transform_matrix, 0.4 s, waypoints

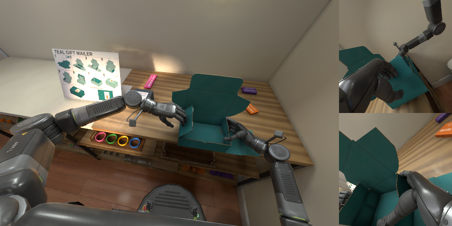R 428 -218 860, 6 99 -11, 98 -7 -16, 96, tips 27 -23 117, 22 118 116, 4 117 119, -13 119 115, -28 109 98. L 398 7 910, -2 -50 -87, 4 86 -50, 40, tips 15 -18 124, 21 -72 124, 4 -74 125, -12 -77 122, -27 -79 109. Base. Head 6 48. Camera 93 9 1366, 63 7 -78, 10 -99 0
right matrix: 0.163 0.985 0.058 0.428 0.095 -0.075 0.993 -0.218 0.982 -0.156 -0.106 0.860; gripper: 0.096; thumb: 0.027 -0.023 0.117; index: 0.022 0.118 0.116; middle: 0.004 0.117 0.119; ring: -0.013 0.119 0.115; little: -0.028 0.109 0.098
left matrix: -0.999 0.041 -0.020 0.398 0.045 0.864 -0.501 0.007 -0.004 -0.501 -0.865 0.910; gripper: 0.040; thumb: 0.015 -0.018 0.124; index: 0.021 -0.072 0.124; middle: 0.004 -0.074 0.125; ring: -0.012 -0.077 0.122; little: -0.027 -0.079 0.109
base: 0.000 0.000 0.000
head: 0.104 0.838

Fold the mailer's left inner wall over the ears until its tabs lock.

right matrix: 0.146 0.987 0.063 0.427 0.091 -0.077 0.993 -0.216 0.985 -0.140 -0.101 0.855; thumb: 0.015 -0.023 0.117; index: 0.021 0.117 0.117; middle: 0.004 0.117 0.118; little: -0.028 0.110 0.098
left matrix: -0.999 0.043 -0.017 0.396 0.046 0.905 -0.423 -0.019 -0.003 -0.423 -0.906 0.875; gripper: 0.045; index: 0.021 -0.078 0.126; middle: 0.003 -0.078 0.126; little: -0.027 -0.080 0.109
base: 0.001 0.000 0.001
